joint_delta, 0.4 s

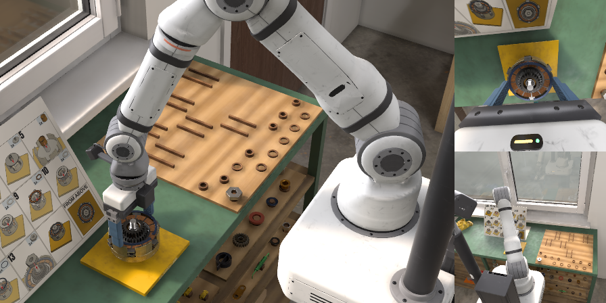R joints -27 38 118 0 24 27, 470 211 91, 0 0 -100, 0 -100 0, 92. Torso joints 532. Base. Camera -191 1011 1192, 37 -65 -66, -86 -51 2

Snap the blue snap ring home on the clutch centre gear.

R499504500496497499494 B500500500
